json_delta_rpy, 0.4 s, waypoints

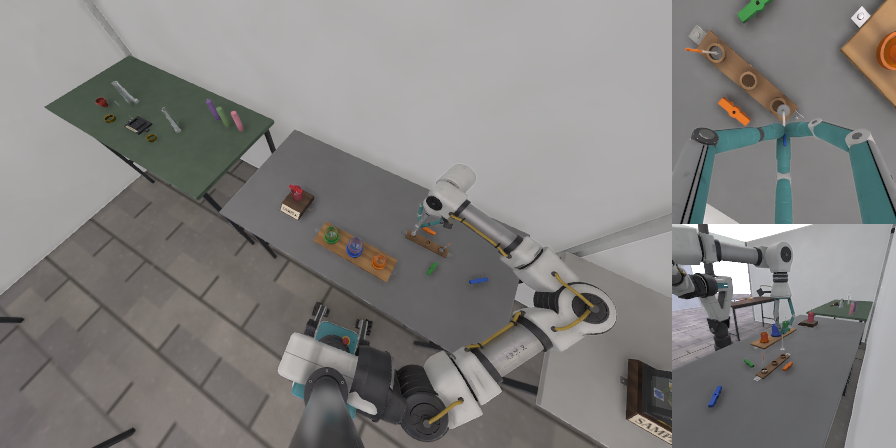R 594 -180 134, 0 0 -100, 0 100 0, 0, tips 0 -6 199, 5 3 199, -7 3 199. Base. Camera 137 12 943, 40 14 -91, 33 -95 -1

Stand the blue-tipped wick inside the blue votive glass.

{"arm": {"position": {"x": -85.1, "y": 135.9, "z": 52.1}, "rotation": {"roll": 0.0, "pitch": 0.0, "yaw": -0.1}, "thumb": {"thumb_x": 0.0, "thumb_y": 2.1, "thumb_z": -0.8}, "index": {"index_x": -3.4, "index_y": -2.6, "index_z": -1.6}, "middle": {"middle_x": 4.0, "middle_y": -1.6, "middle_z": -1.8}}, "base": {"forward": 0.0, "left": 0.1, "turn_left": 0.0}}
